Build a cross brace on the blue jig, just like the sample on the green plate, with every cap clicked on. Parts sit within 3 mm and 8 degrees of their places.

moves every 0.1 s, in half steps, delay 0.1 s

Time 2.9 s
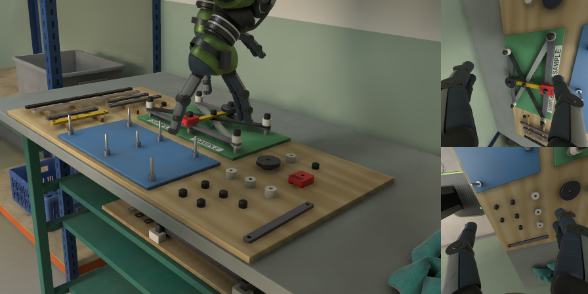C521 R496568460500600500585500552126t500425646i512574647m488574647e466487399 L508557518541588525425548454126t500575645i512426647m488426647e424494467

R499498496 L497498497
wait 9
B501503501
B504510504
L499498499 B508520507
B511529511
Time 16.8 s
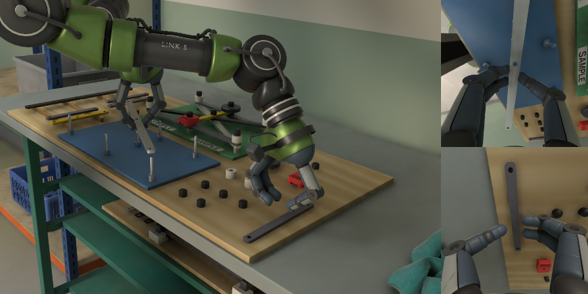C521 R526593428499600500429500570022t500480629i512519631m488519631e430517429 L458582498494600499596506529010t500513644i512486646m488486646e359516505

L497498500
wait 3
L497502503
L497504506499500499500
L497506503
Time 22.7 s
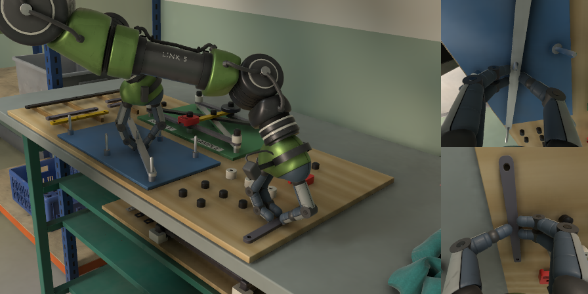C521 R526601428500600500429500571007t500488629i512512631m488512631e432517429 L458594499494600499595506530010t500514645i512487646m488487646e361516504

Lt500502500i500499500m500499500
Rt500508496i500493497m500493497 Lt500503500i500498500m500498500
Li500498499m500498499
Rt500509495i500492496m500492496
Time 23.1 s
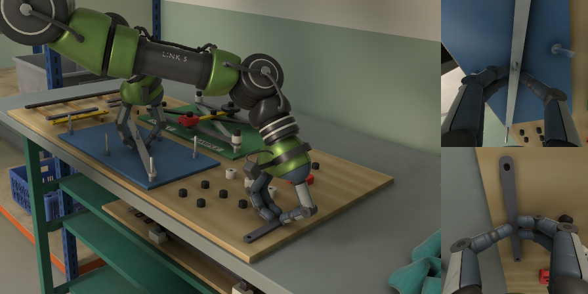C521 R526601428500600500429500571006t500488629i512512631m488512631e432517429 L458594499494600499595506530016t500517645i512484646m488484646e361516504

Lt500501500m500499500
Lt500502500
R497494500t500510494i500491495m500491495 L497492500i500499501
R496480501 L497478500m500499501
R489456509500496500500t500511493i500490495m500490495 L494460506500496500500t500501500i500499501
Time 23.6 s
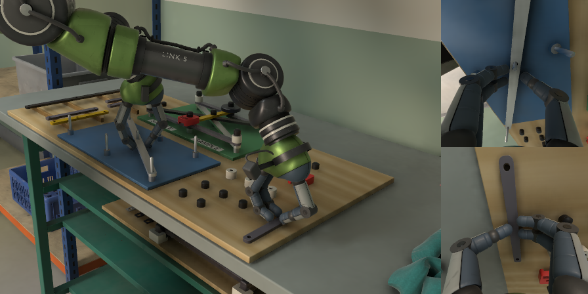C521 R526600428500600500429500571006t500488629i512512631m488512631e432517429 L458594499494600499595506530019t500519645i512483646m488483646e361516504

R475434517500490500500 L492440517500490500500
R451426536500478500500t500512492i500489494m500490494 L488436538500476500500
R423432559500466500500 L485446564500458497500
R401446576500456500500t500513491i500489493m500489493 L481464582500444497500
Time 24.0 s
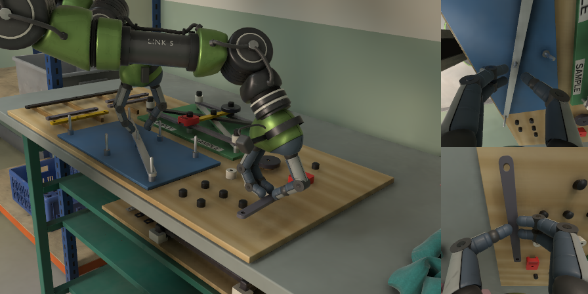C521 R520589433500600500423500564006t500488629i512512631m488512631e425518429 L457584503495600498592505539021t500519645i512482647m488482647e358516505

R388462586500450500500 L479480594501438499500
R384476591500448500500t500514490i500488493m500488493 L480490595503436500500
R382486592500446500500 L480496595503436500500
R381492594501446501500 L481498594503436500500
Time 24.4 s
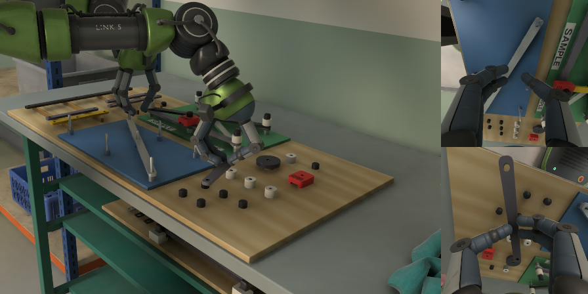C521 R501583448501600499408501538006t500488629i512512631m488512631e406519425 L454580520497600497571505571021t500519645i512482647m488482647e357517508

R378498594501446501500 L479500594503436500500
R378500594501446501500 L479500594503436500500
R381500594501446501500 L479500594504436499500
R381500594501446501500 L480498595504436499500
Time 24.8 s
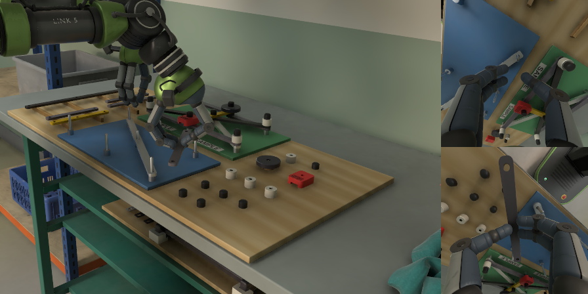C521 R479582465501600499400501505006t500488629i512512631m488512631e395517414 L450580537499600497537504593021t500519645i512482647m488482647e359516510

R380500595503446503500 L480498595503436500500
R380500595503446503500 L480498595503436500500
R378502594503446503500 L480498595503436500500
R378502594501446501500 L479500594503436500500
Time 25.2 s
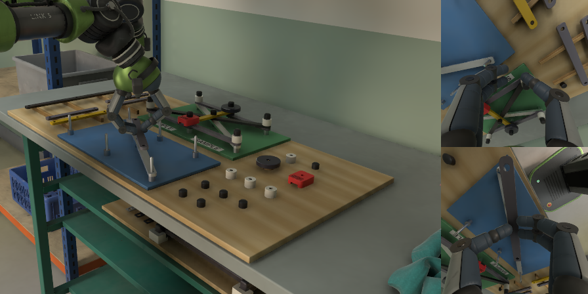C521 R458582482501600499404500472006t500488629i512512631m488512631e397515404 L447580555500600498497502600021t500519645i512482647m488482647e364515515

R380502592501446501500 L480498595504436501500
R388502586501450501500 L480500595503438503500
R401502576503456503500 L480504595501438501500
R422506560503466503500 L480512587501442501500
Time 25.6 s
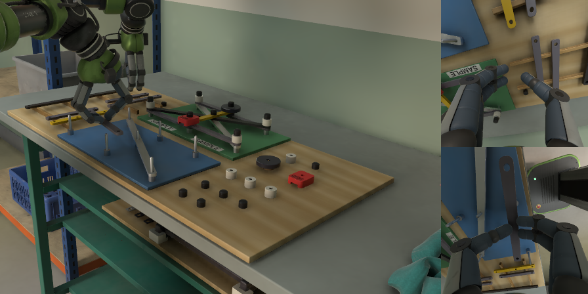C521 R437582498501600499418501443006t500488629i512512631m488512631e407516403 L444581572500600499458501591021t500519645i512482647m488482647e371511522

R447512540500476503500 L483524575501450501500
R471514522 L487532554501464501500
R487510507501494501500 L491536530503480500500
L494528511
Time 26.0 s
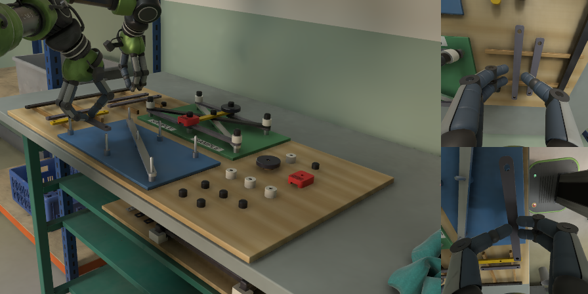C521 R429584505501600499427500432006t500488629i512512631m488512631e410517407 L441585584500600499435500576021t500519645i512482647m488482647e380505531

L499514501
L499504499
R497498500 L499500499500500500500
hold
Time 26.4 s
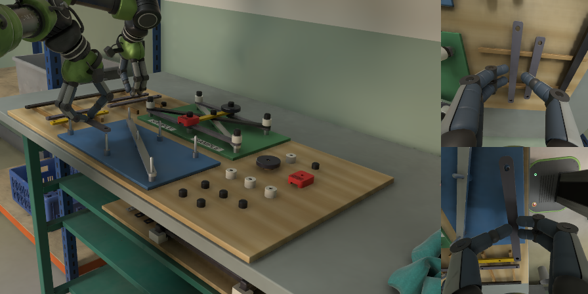C521 R428585505500600500427500431006t500488629i512512631m488512631e410517407 L441589586500600501432500573021t500519645i512482647m488482647e382503533

hold
L499498499
hold
hold
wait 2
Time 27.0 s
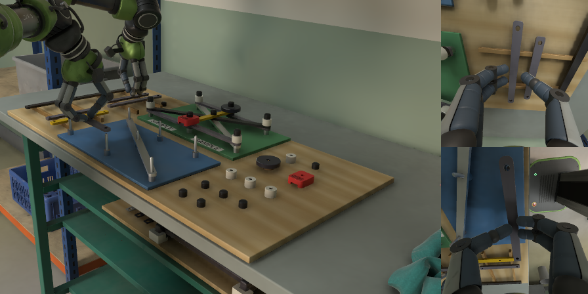C521 R428585505500600500427500431006t500488629i512512631m488512631e411517407 L441589586500600500432500573021t500519645i512482647m488482647e382503533

R500500497
R503500494501500501500
R504498493
R504498490503502503500
R504498490
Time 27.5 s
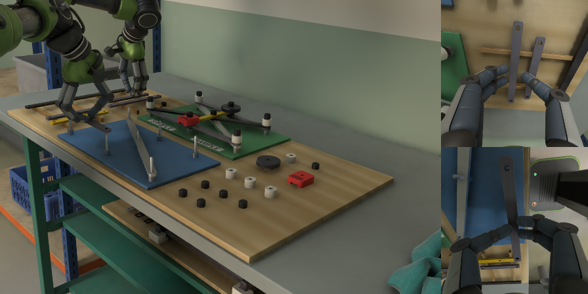C521 R429585505500600501427500431006t500488629i512512631m488512631e410517407 L441589586500600500432500573021t500519645i512482647m488482647e382503533

R506500491503500503500
R504500493
R501500496501500501500
R499502499
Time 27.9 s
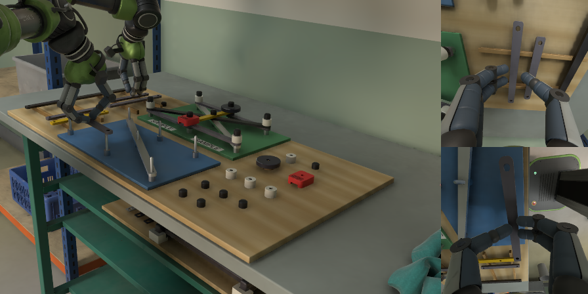C521 R430585503498600502427500432006t500488629i512512631m488512631e409516405 L441589586500600500432500573021t500519645i512482647m488482647e382503533

R499504499500498500500
R499504499
R499504499501502499500
hold
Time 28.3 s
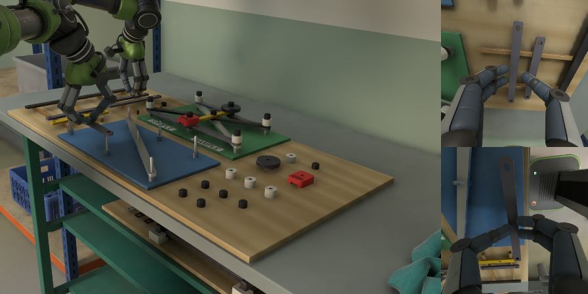C521 R430585503498600502427500431006t500488629i512512631m488512631e409516405 L441589586500600500432500573021t500519645i512482647m488482647e382503533

R497502500500500500500
R497502500
hold
R499502499
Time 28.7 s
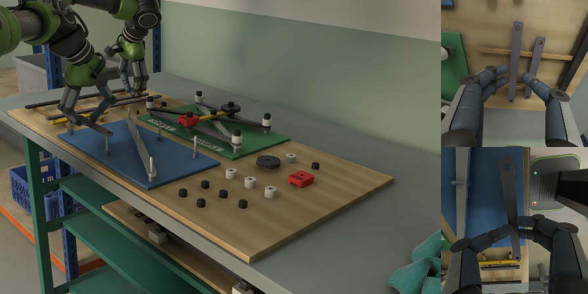C521 R430586503498600502427500432006t500488629i512512631m488512631e409516405 L441589586500600500432500573021t500519645i512482647m488482647e382503533

hold
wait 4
R499500499501500501500
R497500500504500504500
R497502500504502504500
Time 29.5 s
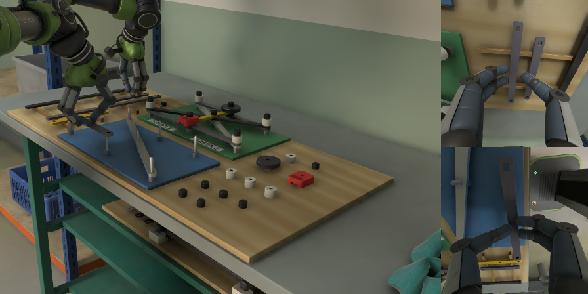C521 R430586503498600502427500432006t500488629i512512631m488512631e409516405 L441589586500600500432500573021t500519645i512482647m488482647e382503533

R499502499503504503500
R499502499
R497502500500498500500
hold
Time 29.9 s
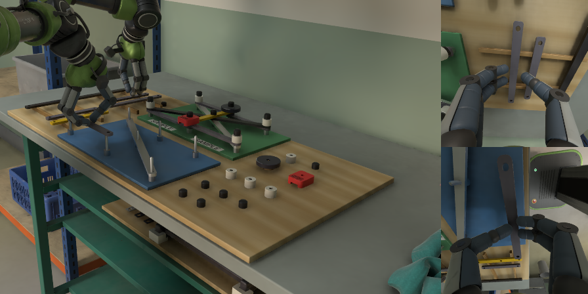C521 R430586503496600504426500433006t500488629i512512631m488512631e409516404 L441589586500600500432500573021t500519645i512482647m488482647e382503533

hold
R499502499500502500500
hold
hold
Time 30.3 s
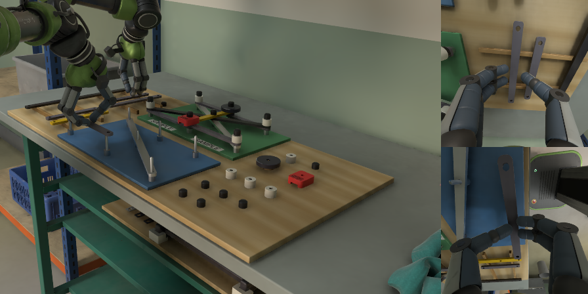C521 R430586503496600504427500432006t500488629i512512631m488512631e409516404 L441589586500600500432500573021t500519645i512482647m488482647e382503533

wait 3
R497504500501500501500
R497504500506500503500
hold
R499504499503504503500
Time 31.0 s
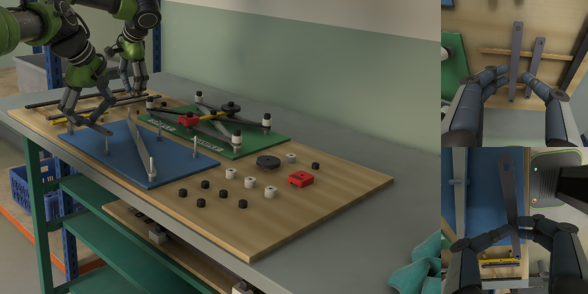C521 R430586503495600506427500432006t500488629i512512631m488512631e409516404 L441589586500600500432500573021t500519645i512482647m488482647e382503533

hold
R497504500500498500500
R497504500500496500500
R497506500
